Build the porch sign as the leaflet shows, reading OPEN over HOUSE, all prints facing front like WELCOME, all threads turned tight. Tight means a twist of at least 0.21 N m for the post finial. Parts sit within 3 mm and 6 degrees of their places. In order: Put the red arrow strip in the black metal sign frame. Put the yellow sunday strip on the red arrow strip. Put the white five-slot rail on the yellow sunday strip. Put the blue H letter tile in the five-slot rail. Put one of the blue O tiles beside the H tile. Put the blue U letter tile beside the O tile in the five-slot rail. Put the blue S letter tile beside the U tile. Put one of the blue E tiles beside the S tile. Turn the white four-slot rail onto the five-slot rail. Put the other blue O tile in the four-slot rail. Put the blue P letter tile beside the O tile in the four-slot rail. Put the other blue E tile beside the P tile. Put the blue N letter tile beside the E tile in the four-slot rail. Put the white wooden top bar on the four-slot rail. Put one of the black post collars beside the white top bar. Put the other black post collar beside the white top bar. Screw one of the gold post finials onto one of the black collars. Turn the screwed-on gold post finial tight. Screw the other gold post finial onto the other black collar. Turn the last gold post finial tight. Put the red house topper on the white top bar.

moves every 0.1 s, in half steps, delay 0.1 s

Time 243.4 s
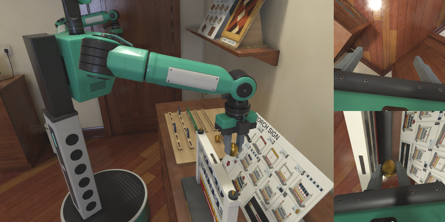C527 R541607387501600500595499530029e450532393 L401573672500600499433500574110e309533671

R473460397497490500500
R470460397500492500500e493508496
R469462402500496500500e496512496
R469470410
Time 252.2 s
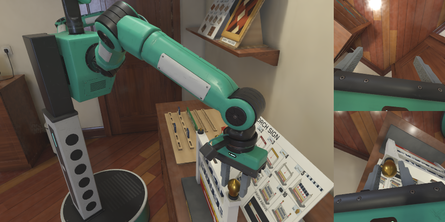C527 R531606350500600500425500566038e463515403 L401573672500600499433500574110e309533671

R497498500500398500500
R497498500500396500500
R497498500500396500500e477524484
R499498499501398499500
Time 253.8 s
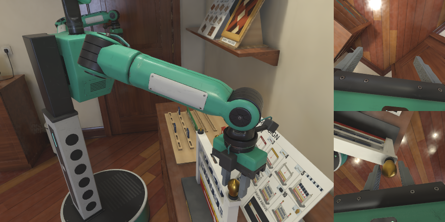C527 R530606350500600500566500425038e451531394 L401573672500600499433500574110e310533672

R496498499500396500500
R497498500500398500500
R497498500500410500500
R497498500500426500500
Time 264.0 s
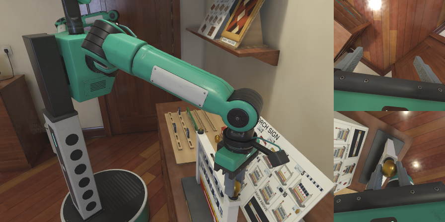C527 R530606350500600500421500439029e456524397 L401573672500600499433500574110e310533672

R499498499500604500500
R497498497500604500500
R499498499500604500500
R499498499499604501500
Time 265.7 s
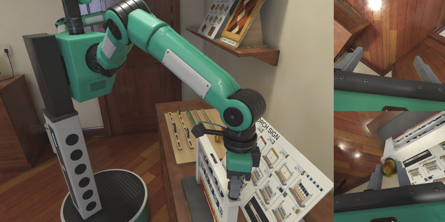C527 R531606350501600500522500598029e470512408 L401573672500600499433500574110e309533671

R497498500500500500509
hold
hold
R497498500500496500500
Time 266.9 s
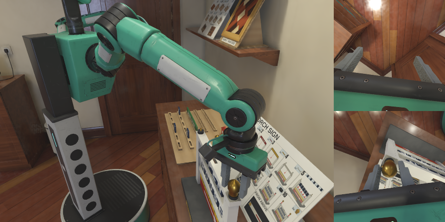C527 R531606350500600500427500568038e463516403 L401573672500600499433500574110e309533671

R497498500500396500500
R497498500500396500500e477522484
R497498500500396500500
R497498500501396499500
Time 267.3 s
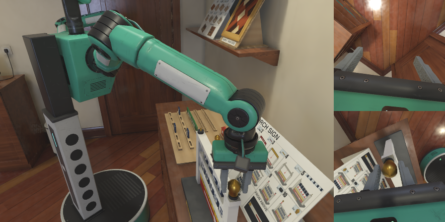C527 R531606350500600500400500499038e459520399 L401573672500600499433500574110e309533671

R497498500501396499500
R497498500500396500500
R497496500499396499500e485522486
R497496500499396499500
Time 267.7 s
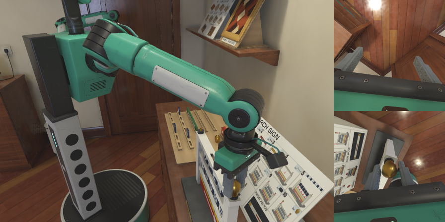C527 R531606350500600500428500430038e456524397 L401573672500600499433500574110e309533671

R497498500500396500500
R497498500500396500500
R499498501501396499500
R497498500500396500500e490524490
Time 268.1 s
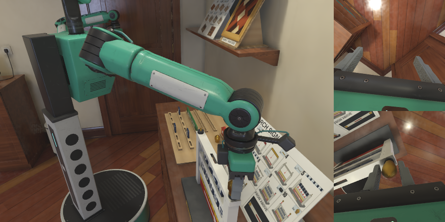C527 R531606350500600499496499400038e453528395 L401573672500600499433500574110e309532671

R496498499500394500500
R496498499500394500500
R497496500500396500500
R499498501500396500500
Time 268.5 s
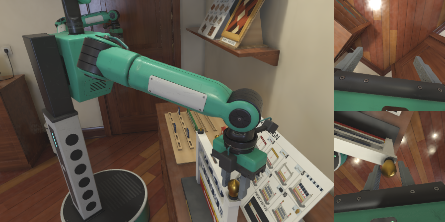C527 R530606349500600499567499426038e451532393 L401573672500600499433500574110e310533672

R497498500500396500500e494518494
R497498500500398500500
R497498500500408500500
R497498500500424500500
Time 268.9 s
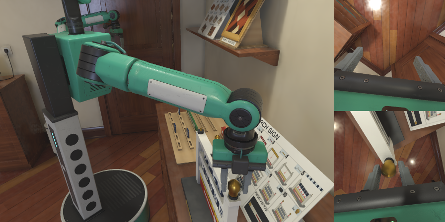C527 R531606349500600499600500491038e449536392 L401573672500600499433500574110e310533672

R497498500500456500500
hold
R497498500500498500500
R497498500500500500486
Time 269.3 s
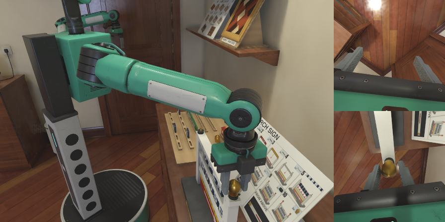C527 R531607350500600499598500518038e449537392 L401573672500600499433500574110e310532672

hold
hold
hold
R497498500501506499500
R497498500501530499494e499504499
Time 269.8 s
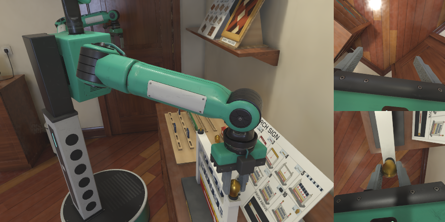C527 R530607349500600499598500518029e449537392 L401573672500600499433500574110e310532672

R497498500500558500500
R499498501500582500500
R499498501500598500500
R499498501500604500500e506488503
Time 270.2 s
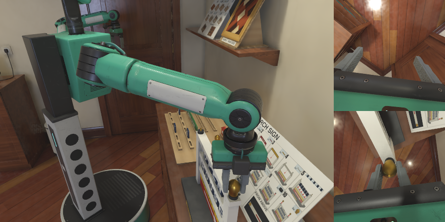C527 R530607349500600500598500481029e449536392 L401573672500600499433500574110e310533672

R500498500500604500500
R500498500500604500500
R500498500500604500500
R500498500500604500500
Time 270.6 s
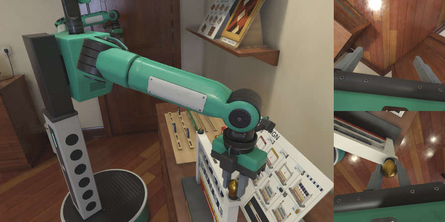C527 R530607350500600500558500418029e451533393 L401573672500600499433500574110e310532672

R500498500500604500500e507484507
R499498499500604500500
R499498499500604500500
R499498499500604500500
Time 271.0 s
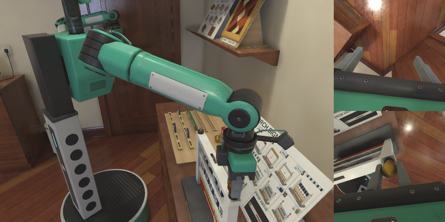C527 R530607350500600500486500401029e453529395 L401573672500600499433500574110e310532672

R500498500500604500500e513482510
R500498500500604500500
R499498499500600500500
R499498499500576500500
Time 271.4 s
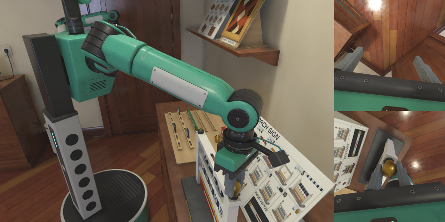C527 R530607350500600500421500438029e455525397 L401573672500600499433500574110e310533672

R499498499500550500500
R499498499500536500500e504498501
R499498499500534500500
R499498499500534500500
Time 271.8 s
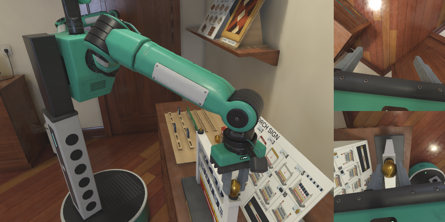C527 R531606350500600500403500477029e457522398 L401573672500600499433500574110e310533672

R499498499500538500500
R499498499500562500500
R499498499500588500500
R499498499500602500500e520482514
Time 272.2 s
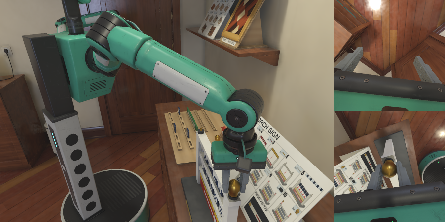C527 R531606350501600500401501511029e459520399 L401573672500600499433500574110e310533672

R499498499500604500500
R499498499500604500500
R497498500500604500500e523482516
R497498500501604501500
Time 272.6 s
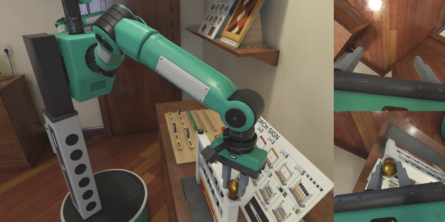C527 R531606350501600500434501575029e463516403 L401573672500600499433500574110e310532672

R497498500501602501500
R497498500500592500500
R497498500500576500500e519492512
R497498500500544500500
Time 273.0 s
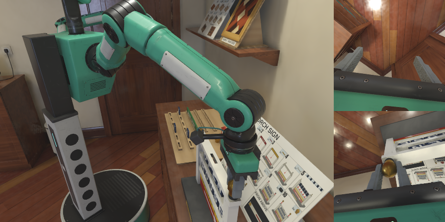C527 R531606350501600500501500600029e468513406 L401573672500600499433500574110e309533671

hold
hold
hold
R497498500500500500510
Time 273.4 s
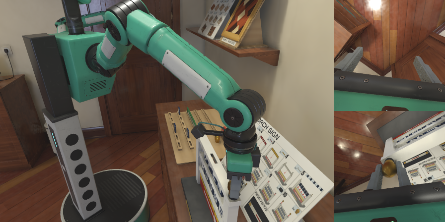C527 R531607350501600500521500598029e469512407 L401573672500600499433500574110e309533671

R497498500500500500509
hold
hold
R497496500500484500500
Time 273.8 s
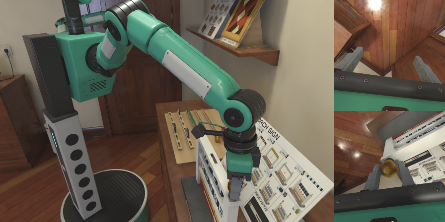C527 R531607350501600500521500598038e469512407 L401573672500600499433500574110e309533671

R497496500500456500500
R497498500500428500500
R497498500500408500500
R497498500500398500500e473518479
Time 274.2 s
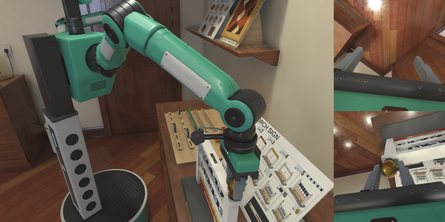C527 R531607350500600500483500599038e467513406 L401573672500600499433500574110e309533671

R497496500500396500500
R497498500500396500500
R497498500500396500500
R497498500500396500500
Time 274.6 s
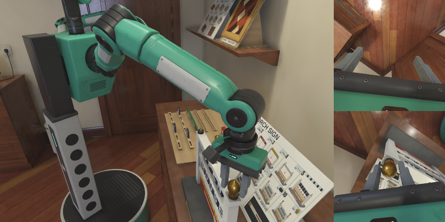C527 R531607350500600500420500560038e462517402 L401573672500600499433500574110e309533671

R497498500500396500500e477522484
R497498500500396500500
R499498499501396499500
R497498500501396499500
